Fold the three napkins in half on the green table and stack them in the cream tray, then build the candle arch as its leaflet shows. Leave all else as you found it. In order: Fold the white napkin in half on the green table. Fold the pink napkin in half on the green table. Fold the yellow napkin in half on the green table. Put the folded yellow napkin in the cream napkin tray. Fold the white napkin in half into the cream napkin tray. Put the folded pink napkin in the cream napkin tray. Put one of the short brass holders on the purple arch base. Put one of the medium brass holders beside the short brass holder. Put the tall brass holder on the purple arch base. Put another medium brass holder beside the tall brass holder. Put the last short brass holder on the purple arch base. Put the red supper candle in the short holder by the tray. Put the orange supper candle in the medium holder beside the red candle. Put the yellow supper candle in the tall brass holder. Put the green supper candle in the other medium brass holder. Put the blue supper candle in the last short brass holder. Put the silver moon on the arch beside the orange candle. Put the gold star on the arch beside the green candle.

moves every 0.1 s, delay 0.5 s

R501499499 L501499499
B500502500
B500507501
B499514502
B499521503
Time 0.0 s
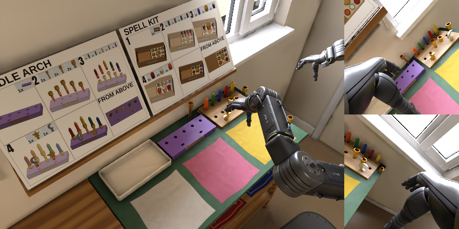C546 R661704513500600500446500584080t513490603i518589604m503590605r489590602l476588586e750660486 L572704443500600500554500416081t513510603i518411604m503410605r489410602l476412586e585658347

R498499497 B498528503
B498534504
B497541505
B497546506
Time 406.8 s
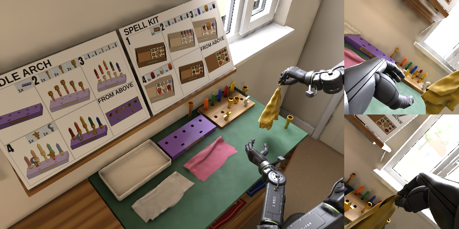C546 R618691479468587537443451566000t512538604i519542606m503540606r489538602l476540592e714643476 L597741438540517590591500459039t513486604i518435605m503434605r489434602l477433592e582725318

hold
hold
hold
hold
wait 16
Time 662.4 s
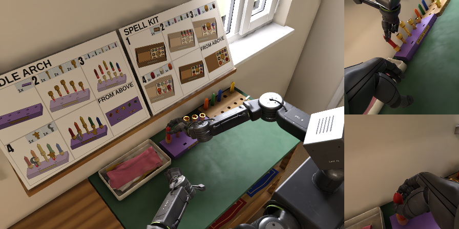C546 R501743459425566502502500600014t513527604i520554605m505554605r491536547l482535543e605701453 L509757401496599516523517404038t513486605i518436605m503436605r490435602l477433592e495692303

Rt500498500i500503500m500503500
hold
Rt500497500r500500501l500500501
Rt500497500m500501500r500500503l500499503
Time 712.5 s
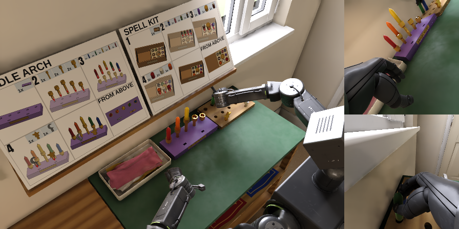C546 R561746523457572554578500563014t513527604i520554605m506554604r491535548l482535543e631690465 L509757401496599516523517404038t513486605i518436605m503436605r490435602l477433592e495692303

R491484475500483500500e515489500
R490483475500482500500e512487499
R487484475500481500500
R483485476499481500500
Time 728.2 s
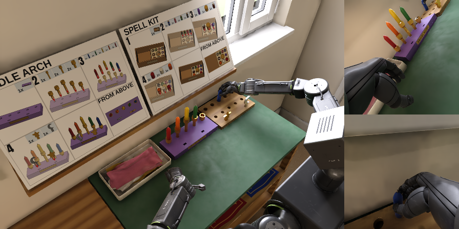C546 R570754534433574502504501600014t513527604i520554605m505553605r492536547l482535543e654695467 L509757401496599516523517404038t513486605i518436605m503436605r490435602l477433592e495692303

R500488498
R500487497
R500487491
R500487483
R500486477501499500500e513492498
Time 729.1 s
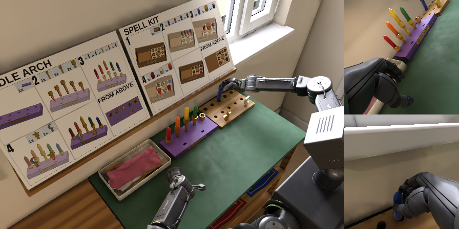C546 R569747532433574502504501600014t513527604i520554605m505553605r492536547l482535543e657692467 L509757401496599516523517404038t513486605i518436605m503436605r490435602l477433592e495692303

R481488470500496500500
R478488469500496500500
R477488469500496499500e488493501
R476490469500496499500e485491501
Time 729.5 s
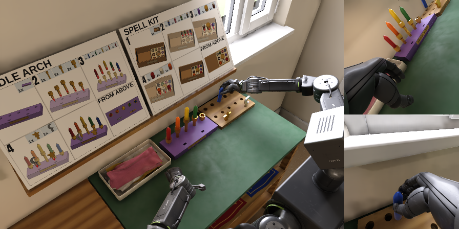C546 R568743525433574502503500600014t513527604i520554605m505553605r492536547l482535543e661689466 L509757401496599516523517404038t513486605i518436605m503436605r490435602l477433592e495692303

R475491470500496499500
R475494472500497500500
R476496474500497500500
R476498476
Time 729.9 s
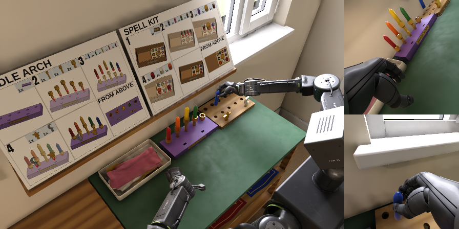C546 R561739513434575499499500600014t513527604i520554605m505553605r492536547l482535543e660688466 L509757401496599516523517404038t513486605i518436605m503436605r490435602l477433592e495692303

R477499477500498501500
R478500479500498501500e481498500
R481500481501498501500
R487499487
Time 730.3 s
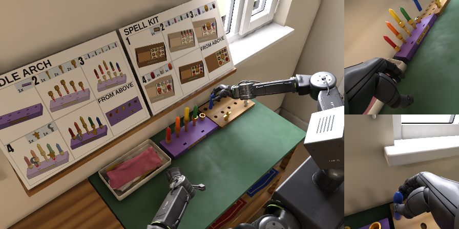C546 R554737505435576497495499600014t513527604i520554605m505553605r492536547l482535543e656686467 L509757401496599516523517404038t513486605i518436605m503436605r490435602l477433592e495692303

R493499492
hold
hold
hold
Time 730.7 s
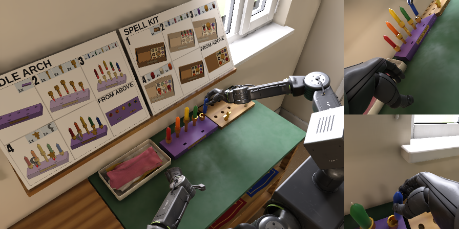C546 R546737498434575496493499600014t513527604i520554605m505553605r492536547l482535543e650686467 L509757401496599516523517404038t513486605i518436605m503436605r490435602l477433592e495692303

hold
hold
R502499500
hold
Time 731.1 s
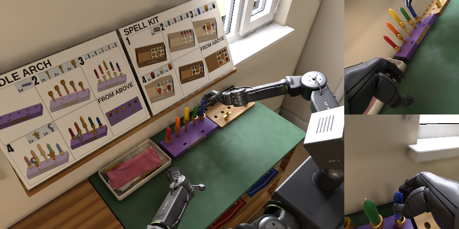C546 R543737495434575496492499600014t513527604i520554605m505553605r492536547l482535543e647686467 L509757401496599516523517404038t513486605i518436605m503436605r490435602l477433592e495692303

hold
R501499500
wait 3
R501500499500500498500
R501501499501500497500
R500501499501500497500
R500502499501500497500
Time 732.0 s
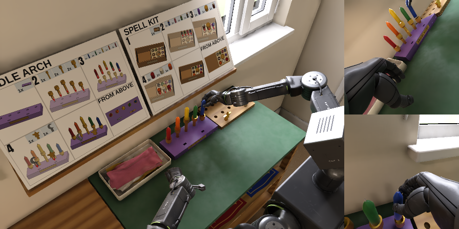C546 R543737495434575496492499600014t513527604i520554605m505553605r492536547l482535543e647686467 L509757401496599516523517404038t513486605i518436605m503436605r490435602l477433592e495692303

R500502499501500497500
R501502499500500497500
R501503499
R501503499
R501504499
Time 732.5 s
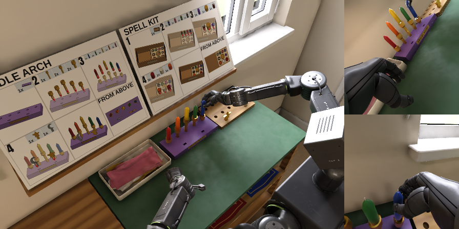C546 R543737495436577496492498600014t513527604i520554605m505553605r492536547l482535543e646685467 L509757401496599516523517404038t513486605i518436605m503436605r490435602l477433592e495692303

R501504499
R501504499
R501504500
R501504500m500492497r499501500
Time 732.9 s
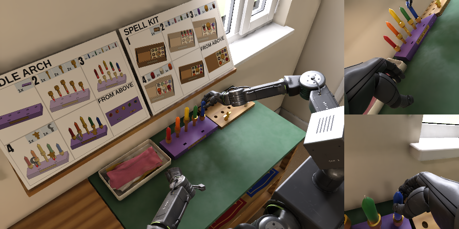C546 R543739495439579496492498600014t513527604i520554605m505553605r492536547l482535543e645685467 L509757401496599516523517404038t513486605i518436605m503436605r490435602l477433592e495692303

R501504499
R501504499
R501504499
R501504499
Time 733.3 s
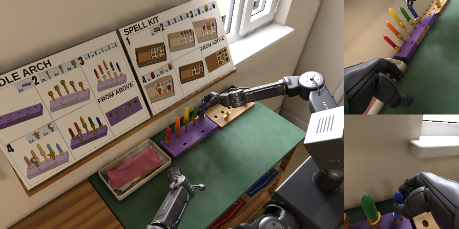C546 R543740495439579496492499600014t513527604i520554605m505553605r492536547l482535543e645686467 L509757401496599516523517404038t513486605i518436605m503436605r490435602l477433592e495692303

R501504499
R501504499
R501504500
R501504500
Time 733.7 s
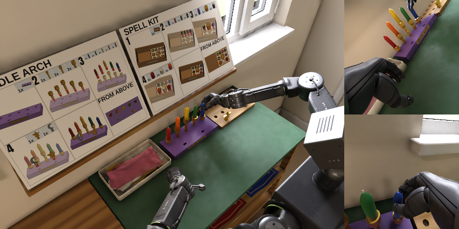C546 R543742495439579496492499600014t513527604i519554605m506553605r491536547l482535543e644687467 L509757401496599516523517404038t513486605i518436605m503436605r490435602l477433592e495692303

R501504500
R501504499
R501504499
R501499500
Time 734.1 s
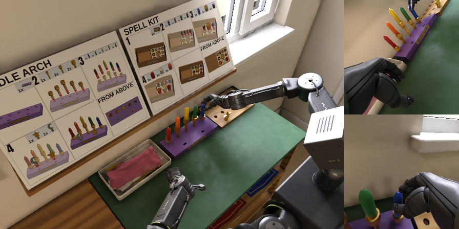C546 R543743495439579496492498600014t513527604i519554605m506553605r491536547l482535543e644688467 L509757401496599516523517404038t513486605i518436605m503436605r490435602l477433592e495692303

hold
hold
hold
R501500499
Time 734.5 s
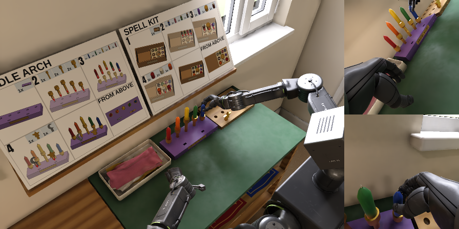C546 R543744495438579496492498600014t514527604i520554605m506553605r491536547l482535543e644688467 L509756401496599516523517404038t513486605i518436605m503436605r490435602l477433592e495692303

Rt499512497i500494499
Rt499510497i500495499m499494497
Rt500504499i500498500m500497499
Rt501500500i499501500m500501500
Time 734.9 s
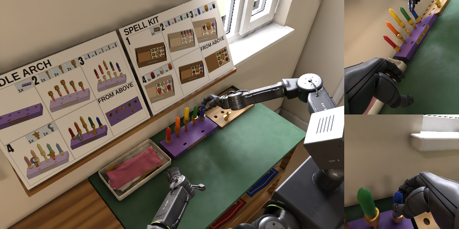C546 R543744495439579496492498600014t514527604i520554605m506553605r491536547l482535543e644688467 L509757401496599516523517404038t513486605i518436605m503436605r490435602l477433592e495692303

Rt500499500i499502500
Rt500499500i499502500m500502500
Rt500499500m500502500
hold
hold
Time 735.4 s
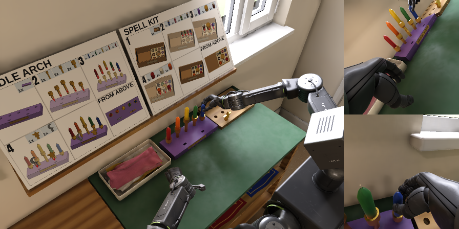C546 R543744495439579496492498600015t514526604i520555605m505553605r491536547l482535543e644688467 L509757401496599516523517404038t513486605i518436605m503436605r490435602l477433592e495692303

Rt499498500m500501500r500499502l500499502
Rt499495500i501503500m500504500l500499503
Rr500498505l501498505
Rr500500504l500500503
R501499499r500500503l500500503
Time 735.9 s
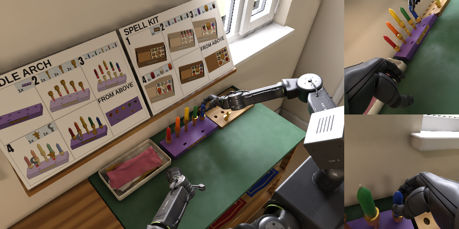C546 R543744495439579496492499600019t514525604i519556605m506556605r491536547l482535543e644688467 L509757401496599516523517404038t513486605i518436605m503436605r490435602l477433592e495692303

Rt500497500i500502500m500502500r500500502
Ri500502500
Rr500500501l501500501
Ri500501500m500501500r500500501
